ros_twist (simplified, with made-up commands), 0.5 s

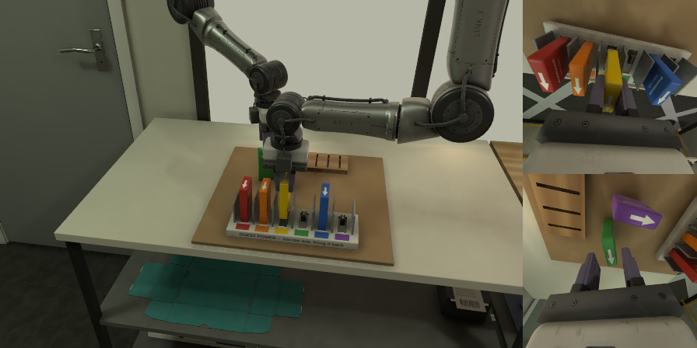R 30 -179 136, 0 0 -100, 70 72 0, 37. L 180 -31 135, 0 0 -100, -42 91 0, 19. Base. Camera 887 405 692, -69 -49 -54, -57 82 -1

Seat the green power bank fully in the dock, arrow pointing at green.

right_twist: {linear: {x: 0.001, y: 0.000, z: -0.072}, angular: {x: 0.00, y: 0.00, z: -0.03}}
right_gripper: {position: 0.037}
left_twist: {linear: {x: 0.002, y: 0.000, z: -0.031}, angular: {x: 0.00, y: 0.00, z: 0.00}}
left_gripper: {position: 0.000}
cmd_vel: {linear: {x: 0.000, y: 0.000}, angular: {z: 0.000}}
